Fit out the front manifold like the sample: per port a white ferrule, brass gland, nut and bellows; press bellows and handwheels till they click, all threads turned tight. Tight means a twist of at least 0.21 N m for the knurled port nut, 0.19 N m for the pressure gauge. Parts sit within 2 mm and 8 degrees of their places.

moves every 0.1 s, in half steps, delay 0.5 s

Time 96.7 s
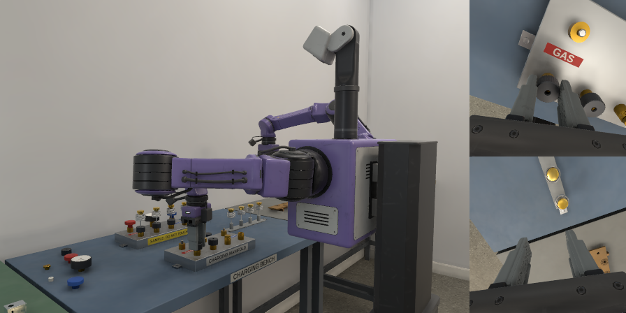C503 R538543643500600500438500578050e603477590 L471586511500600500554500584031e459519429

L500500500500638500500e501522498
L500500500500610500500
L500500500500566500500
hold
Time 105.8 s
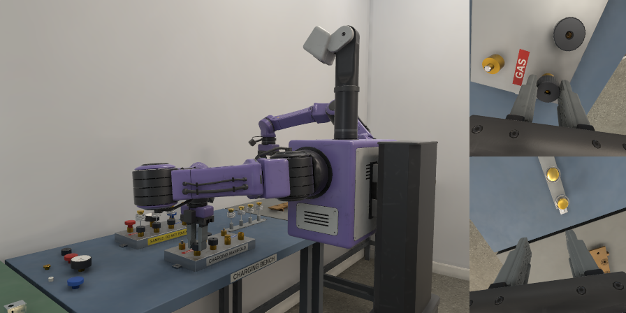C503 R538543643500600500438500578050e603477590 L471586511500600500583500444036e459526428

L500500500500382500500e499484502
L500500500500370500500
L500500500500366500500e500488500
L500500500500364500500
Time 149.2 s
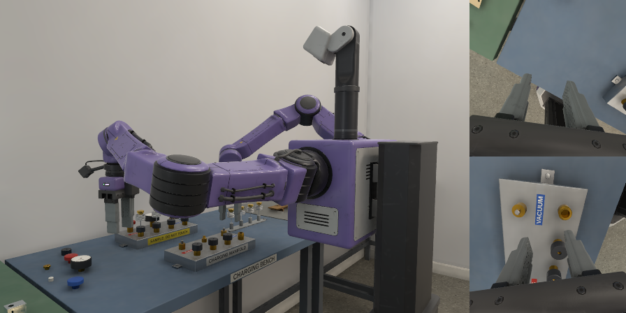C503 R497573555499600499592500461046e569477572 L430557458500600500532499595045e477520391

R518490638502484501500
R519492636503484499500
R519494636501482498500
R520498632501482498500
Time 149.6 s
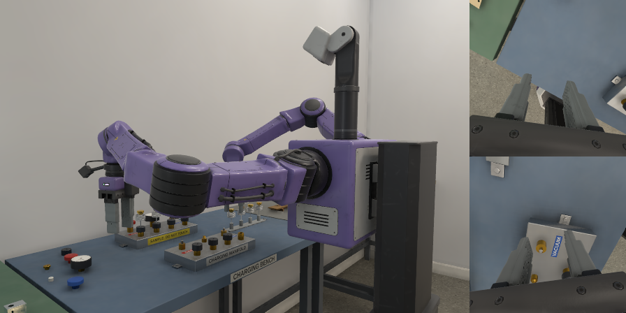C503 R500571575500600499595500469046e575479579 L430557458500600501532499595045e477520391

R517504618500484500500
R516512598502484501500
R511520569502484501500
R506524539502484501500
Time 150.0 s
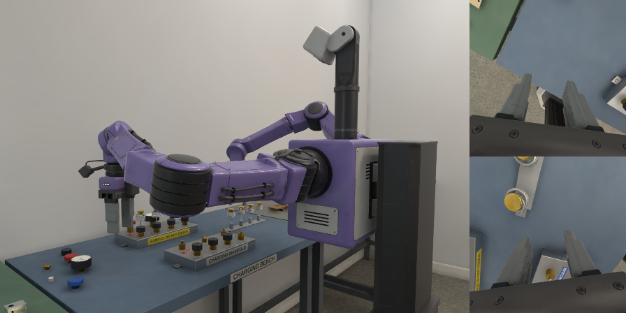C503 R503569598500600500598500479046e580482585 L430557458500600500532499595045e477520391

R503520518
R500512507500494500500
hold
R500500500
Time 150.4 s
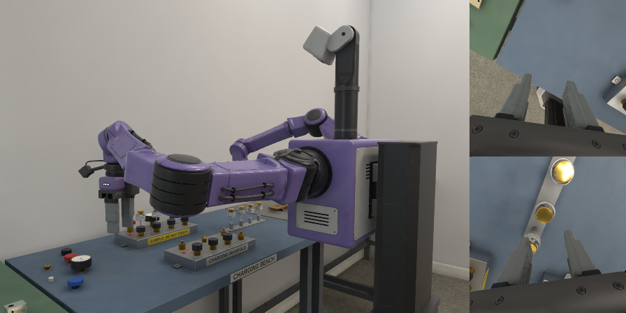C503 R507570618500600499599500488046e581488590 L430557458500600500532500595045e477520391

hold
hold
R500514500
R500528500
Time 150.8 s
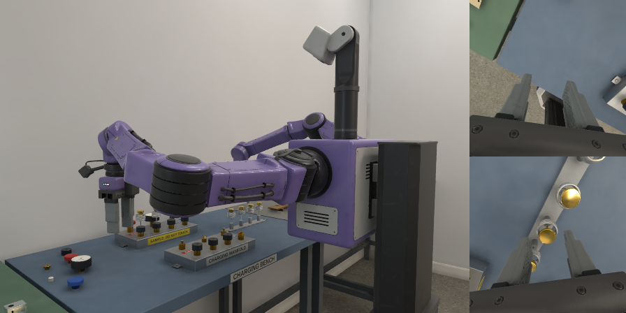C503 R508573623500600500600500495046e581491592 L430557458500600500532499595045e477520391

R500534500
R500530500
R500518500
hold
hold
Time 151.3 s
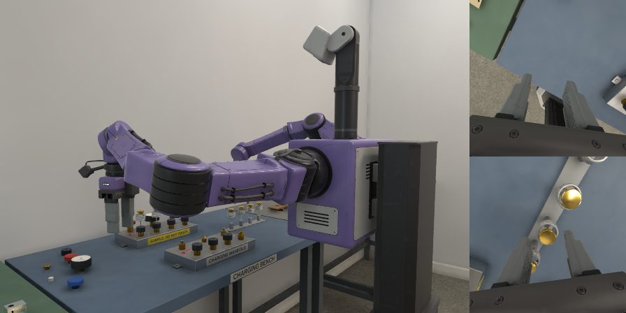C503 R508574623500600500600500496046e580491592 L430557458500600500532499595045e477520391

hold
R502502501500500500460
R502502501500500500460
R502500501500500500460
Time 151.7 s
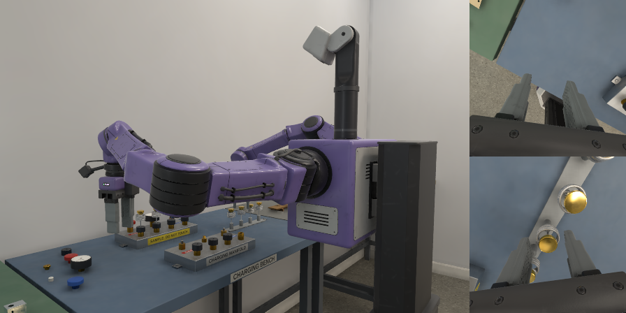C503 R507579623500600500600500496046e580494593 L430557458500600500532500595045e477520391

R500500500
hold
hold
hold
R501500498e514518516
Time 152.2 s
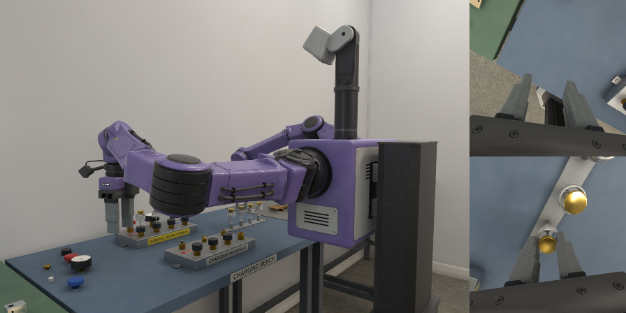C503 R508579623500600500600500496023e580494593 L430557458500600500532500595045e477520391

Re523534527
Re529548533
Re527552532
Re525554528
Re523554524
Re519560522
R501492503e516546515
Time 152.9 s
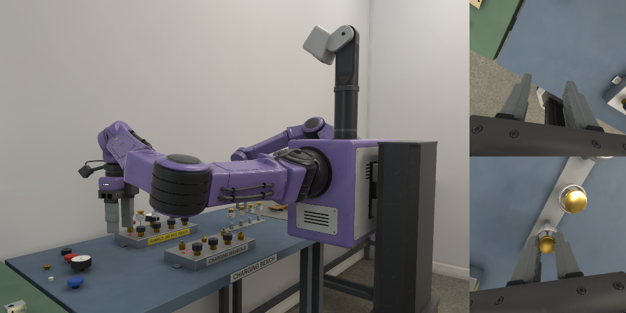C503 R508579623500600500600500496023e581496595 L430557458500600500532499595045e477520391

R501470503
R500440500
R499406497
R498384489
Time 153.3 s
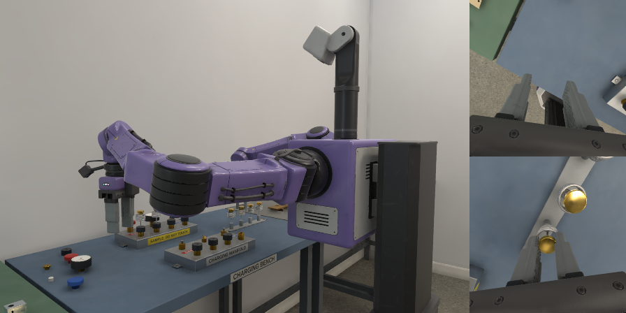C503 R508579623500600500600500496023e586505599 L430557458500600500532499595045e477520391

R492380469
R483394441
R473420409
R465450387
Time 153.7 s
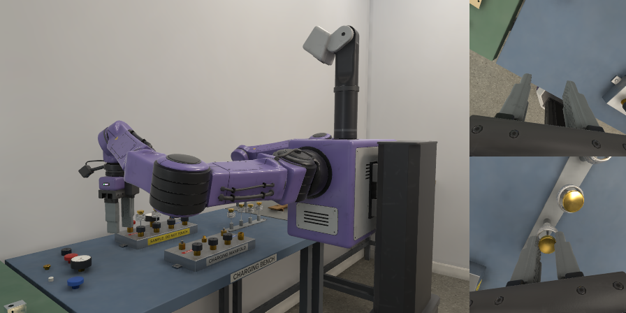C503 R508575623500600500600500496023e588509601 L430557458500600500532500595045e477520391

R462476374
R460494370
R461504368
R461508368
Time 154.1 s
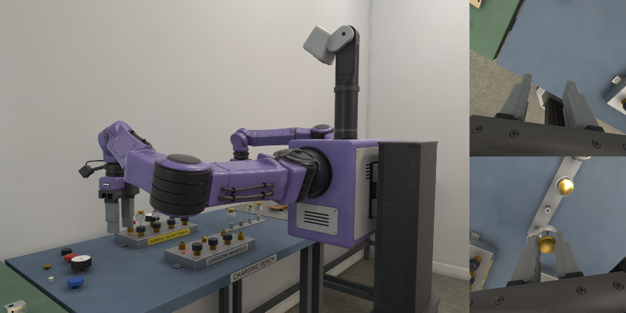C503 R506556619500600500600500496023e588500599 L430557458500600500532500595045e477520391

R461508368
R459508367
R459508367
R459508367
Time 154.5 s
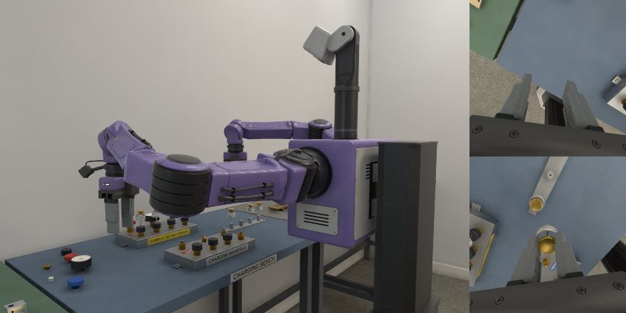C503 R499550597500600500600500496023e582496595 L430557458500600500532500595045e477520391

R461508368
R459506367
R461508368
R461508365
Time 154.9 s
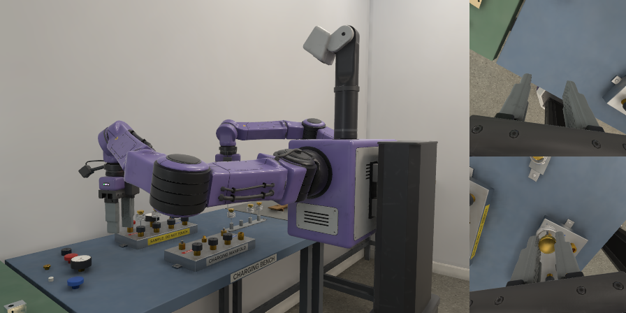C503 R493551578500600500600500496023e575496591 L430557458500600500532500595045e477520391

R461508365
R461508368
R462506371
R463510376e447522409
